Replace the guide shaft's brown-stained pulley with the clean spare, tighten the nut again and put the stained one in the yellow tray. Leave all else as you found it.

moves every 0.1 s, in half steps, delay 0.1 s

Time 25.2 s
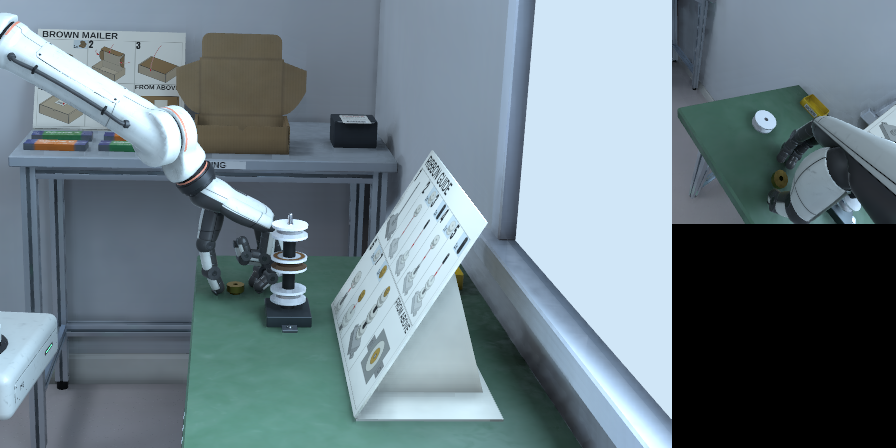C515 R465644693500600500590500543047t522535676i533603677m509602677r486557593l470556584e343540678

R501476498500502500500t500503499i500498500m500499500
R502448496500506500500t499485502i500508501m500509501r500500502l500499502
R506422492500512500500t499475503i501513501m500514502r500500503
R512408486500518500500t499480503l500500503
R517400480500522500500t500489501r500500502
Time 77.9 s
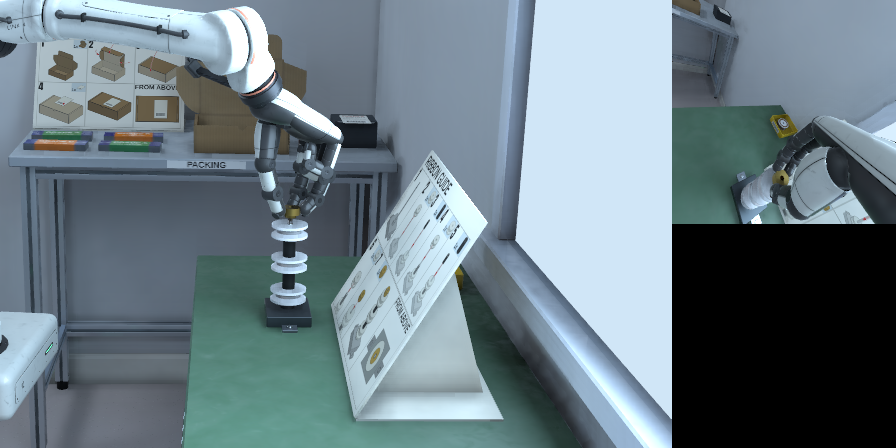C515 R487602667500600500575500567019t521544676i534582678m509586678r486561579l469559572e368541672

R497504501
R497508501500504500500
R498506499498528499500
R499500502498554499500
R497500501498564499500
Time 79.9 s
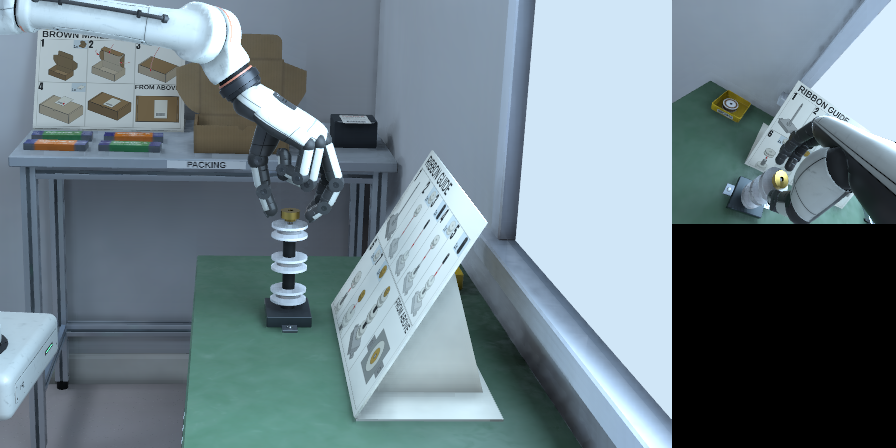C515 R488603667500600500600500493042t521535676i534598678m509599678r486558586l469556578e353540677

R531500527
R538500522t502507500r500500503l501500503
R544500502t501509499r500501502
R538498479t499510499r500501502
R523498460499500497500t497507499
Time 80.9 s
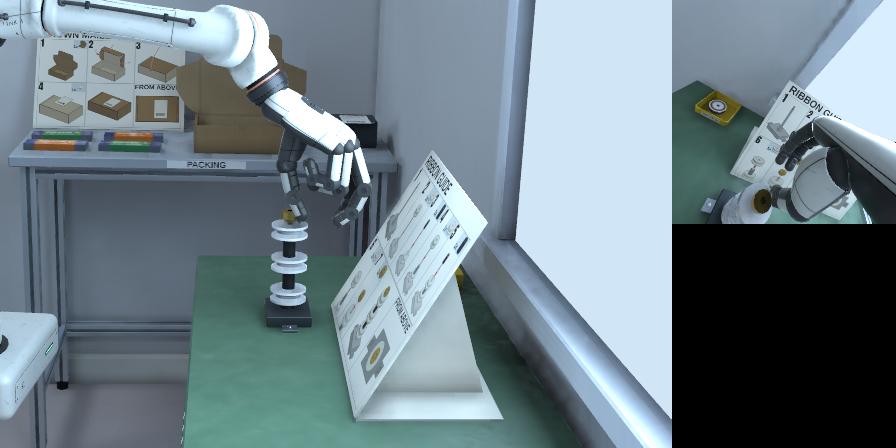C515 R497604661500600500600500493034t520543675i534598678m509599678r486557593l470555585e362540676

R471500539t502490502
R495500549t507490502
R519500546t511497501
R537500528t510504500
R545500505t506508499
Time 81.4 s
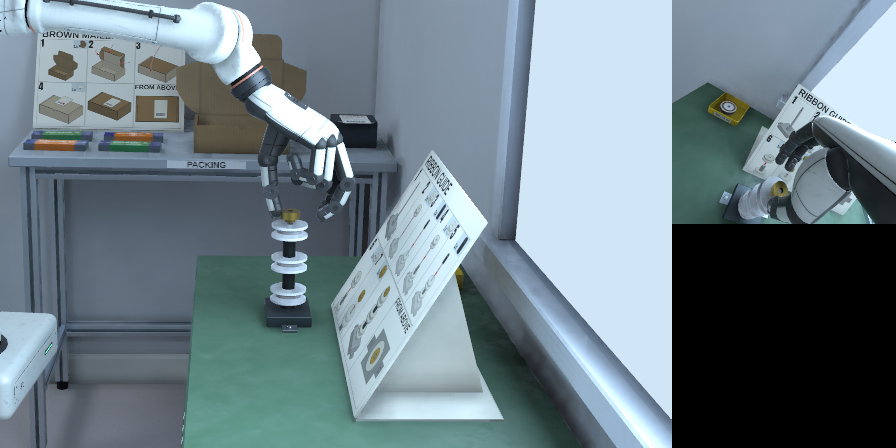C515 R493603669500600500600500493052t519525678i534598678m509599678r486557593l470555585e357540677

R538500479t502510499
R525500461t499509499
R501498455t495506499
R479498458t493502500
R460498473t493498500
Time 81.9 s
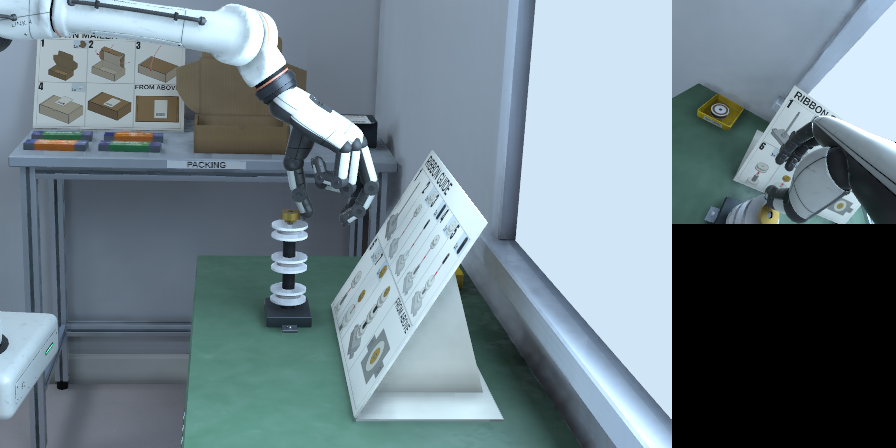C515 R501604665500600500600500492037t528540676i534598678m509599678r486557593l470555585e366541676

R453500496t494493501
R458500521t497489502
R471500539t501487503
R493502548t506488503
R516502547t511494502
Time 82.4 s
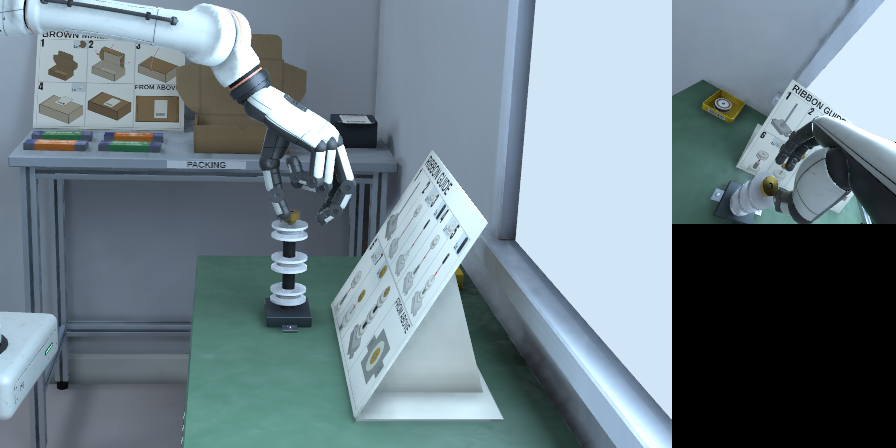C515 R492603664501600499600499493042t512535676i534598678m509599678r486557593l470555585e356540677

R537502528t510502500
R545500505t507507499
R538500479t502508499
R525498461t499508499
R501498455t495506499
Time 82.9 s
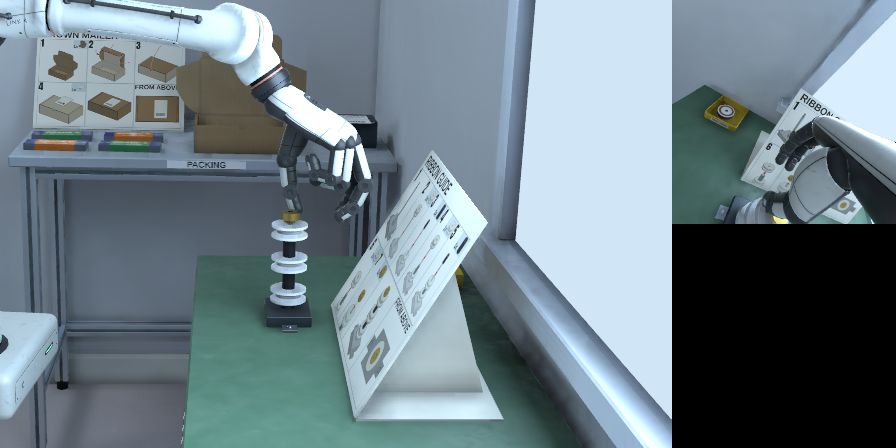C515 R500604669500600500600500492047t529531677i534598678m509599678r486557593l470555585e364541676

R478498455t490503499
R460498473t490498500
R451500495t492493501
R458500521t496489502
R471500539t500487503
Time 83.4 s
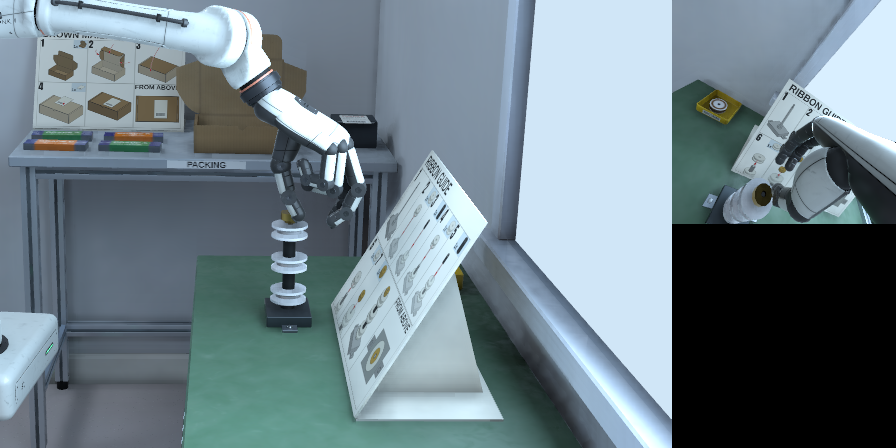C515 R495604661501600500600499492033t518544674i534598678m509599678r486557593l470555585e360540676

R496502547t506489502
R519502546t510496502
R546502537t510503500
R562500528t507508500
R545500514t503510499
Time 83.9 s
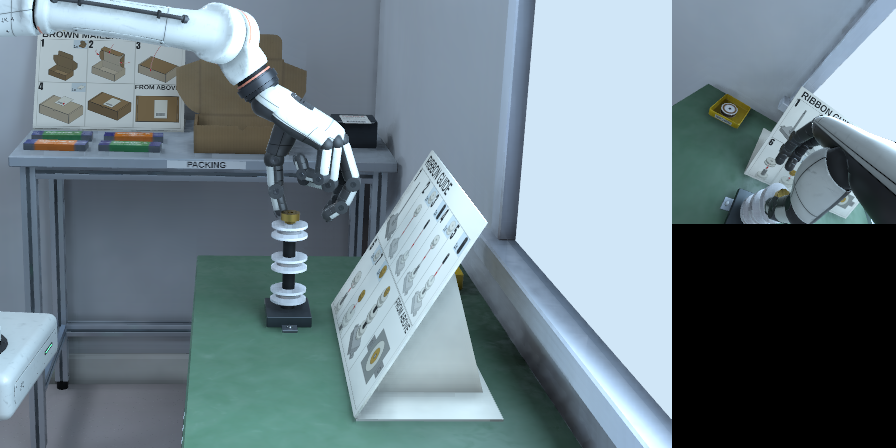C515 R496604671500600500600500492053t522524678i534598678m509599678r486557593l470555585e360540677

Rt500505499
Rt498503499
hold
R500498491
R501498451t499500500
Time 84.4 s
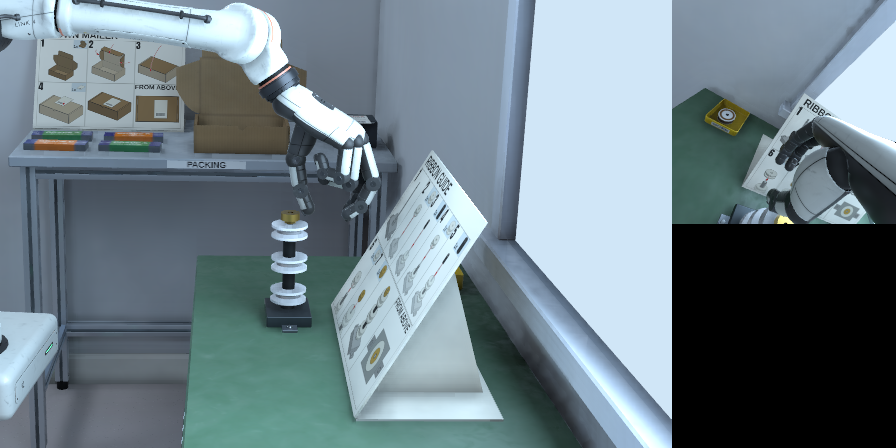C515 R502604673500600500600500492042t522535676i534598678m509599678r486557593l470555585e366541677

R495498414
R470498435
R448498478
R447496511
R458500525
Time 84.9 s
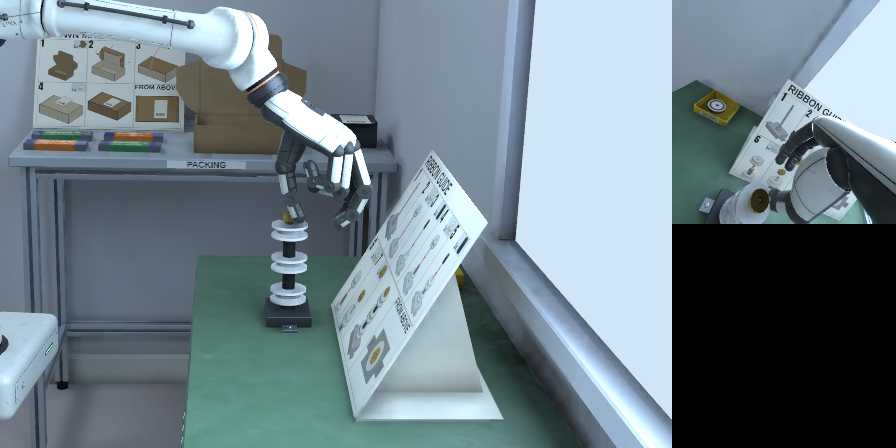C515 R497604660501600500600499493039t520538676i534598678m509599678r486557593l470555585e362540676

R475500539t503495501
R494502546t507496502
R516502544t509500501
R534502534t508505500
R552500520t505508499
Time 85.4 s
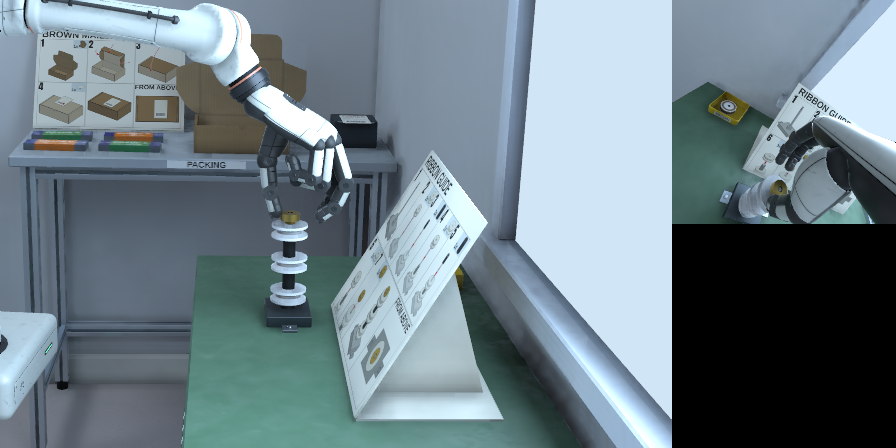C515 R492604669501600500600499493050t521527678i534598678m509599678r486557593l470555585e357540677

R560500502t501508499
R538500457t499504499
R504500419t497501500
R467498438t497499500
R444498487
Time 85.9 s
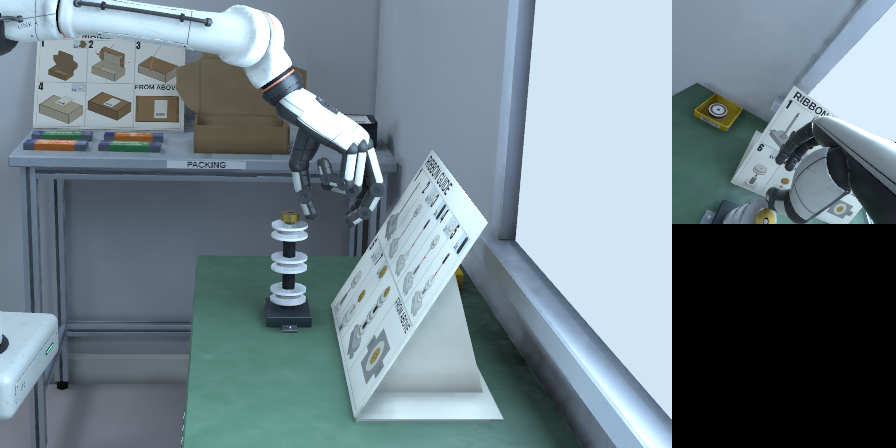C515 R503604662499600499600501493041t524536676i534598678m509599678r486557593l470555585e368541675

R444496516t499499500
R458498528
R477500540t504496501
R493500548t507497501
R516500544t509502500
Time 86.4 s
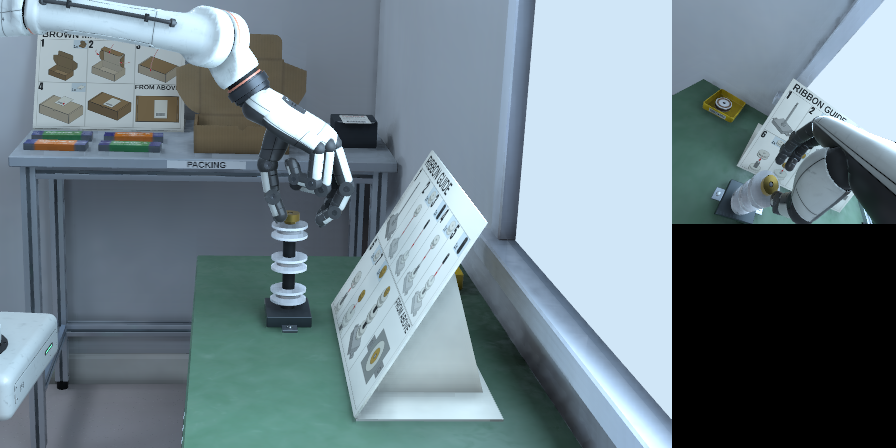C515 R492604664501600499600499493045t515532677i534598678m509599678r486557593l470555585e356540677

R535500532t508506500
R552500520t504508499
R559500503t500509499
R538500457t498503499
R504500414t497500500
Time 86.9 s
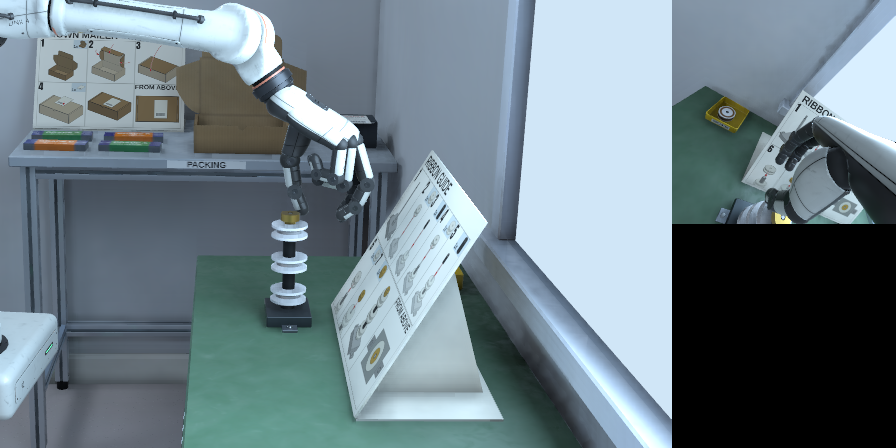C515 R500604671500600500600500493043t525534677i534598678m509599678r486557593l470555585e365541677

R454498427t497498500
R418498471
R424496526
R448500557500496500500
R473502547499476502500
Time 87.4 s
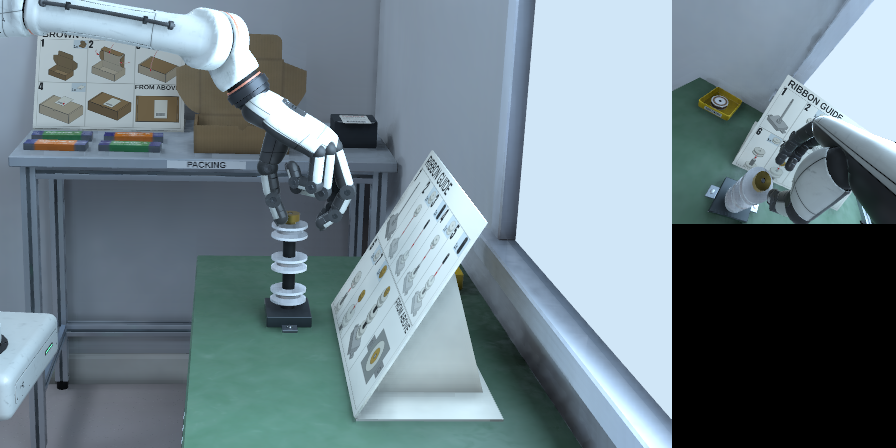C515 R492604659501600500600499492042t522535677i534598678m509599678r486557593l470555585e356540677

R491502518499456502500
R500500500501448503500
R498500499503442504500
R497500501504438502500
R500500500502438501500
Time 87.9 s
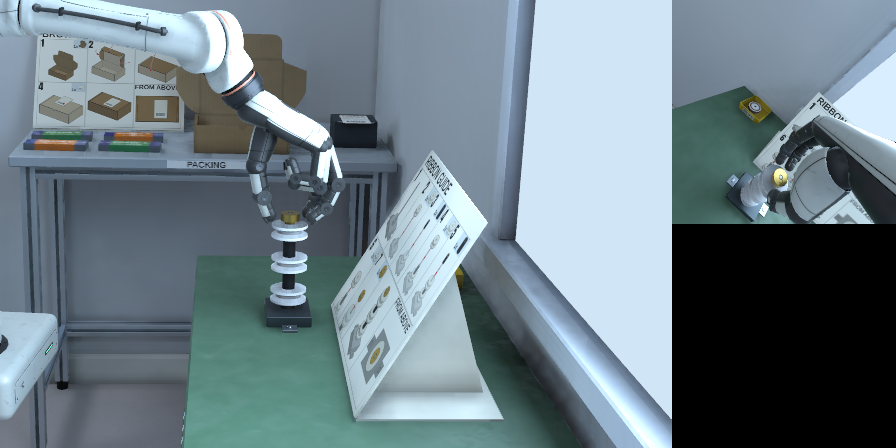C515 R487605666500600499595500530042t522535677i534598678m509599678r486557593l470555585e357540676

R500500500502436501500
R500500500504428502500
R500500500503424504500t500502500i500499500m500497500
R500500500503420504500t500505500i500496500m500495500
R497500501503416504500m500495500
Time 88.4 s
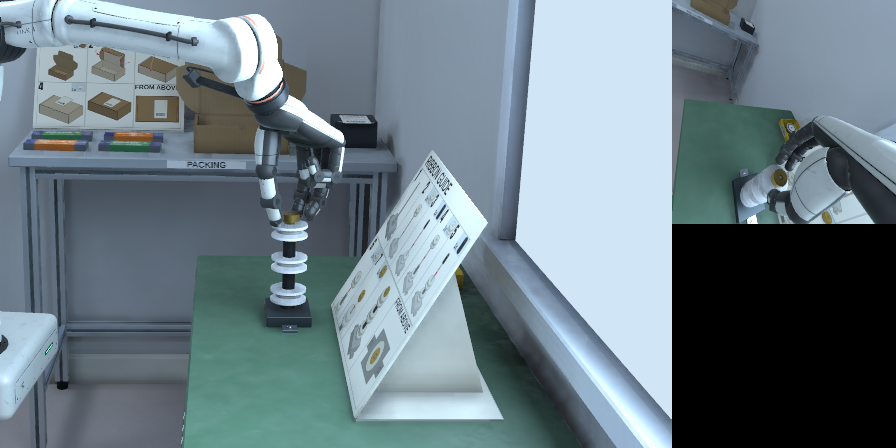C515 R488605666502600499557500582041t522535677i534598678m509598678r486557593l470555585e375543670

R499500502503438504500t500504500i500496500m500495500
R501500503502472505500t500504500i500496500m500495500
Rt500504500i500496500m500495500
Rt500504500i500496500m500495500
R497500501t500499500i500496500m500495500
